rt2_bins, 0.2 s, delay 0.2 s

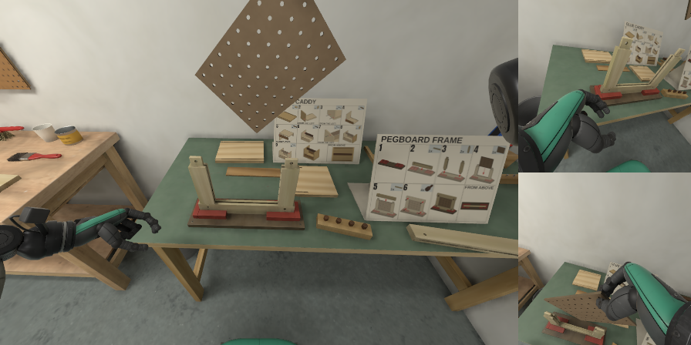R 502 -42 601, 8 43 -90, 99 -12 3, 0, tips 15 34 123, 23 47 125, 6 48 123, -10 43 56, -22 42 51. L 336 276 139, -10 -75 -66, -99 5 9, 36, tips 15 -21 124, 24 -72 125, 6 -72 125, -10 -40 66, -21 -39 59. Base. Head 0 39. Camera 103 1 557, 75 0 -66, 0 -100 0

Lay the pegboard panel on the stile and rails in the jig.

0 128 128 128 128 128 128 255 128 128 128 128 128 128 128 128 128 128 128 128 128 128 128 128 128 128 128 128 128 159 128 128 128 128 128 128 128 128 128 128 128 128 128 128 128 128 142 126 128 128
